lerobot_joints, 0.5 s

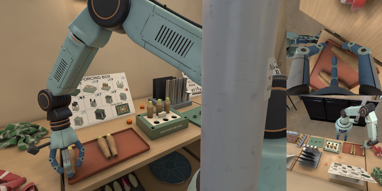R joints -40 47 90 7 50 38, 335 363 39, -28 1 -96, 96 -5 -28, 47, tips 0 -32 147, 27 16 147, -27 16 147. Torso joints 274. Base. Camera -128 346 449, 80 -50 -34, -54 -84 0
{"j1.pos": -39.6, "j2.pos": 47.1, "j3.pos": 89.6, "j4.pos": 7.3, "j5.pos": 49.5, "j6.pos": 37.7, "grip.pos": 33, "thumb_x.pos": 0.0, "thumb_y.pos": -31.6, "thumb_z.pos": 146.6, "index_x.pos": 27.4, "index_y.pos": 16.2, "index_z.pos": 146.7, "middle_x.pos": -27.5, "middle_y.pos": 16.2, "middle_z.pos": 146.6, "t1.pos": 274.3, "forward.pos": 0.0, "left.pos": 0.0, "turn_left.pos": 0.0}

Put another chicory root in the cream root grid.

{"j1.pos": -33.4, "j2.pos": 59.9, "j3.pos": 65.1, "j4.pos": 11.8, "j5.pos": 70.4, "j6.pos": 31.0, "grip.pos": 33, "thumb_x.pos": 0.0, "thumb_y.pos": -32.0, "thumb_z.pos": 146.7, "index_x.pos": 26.8, "index_y.pos": 16.0, "index_z.pos": 146.6, "middle_x.pos": -27.3, "middle_y.pos": 16.1, "middle_z.pos": 146.6, "t1.pos": 274.3, "forward.pos": 0.0, "left.pos": -0.2, "turn_left.pos": 0.0}
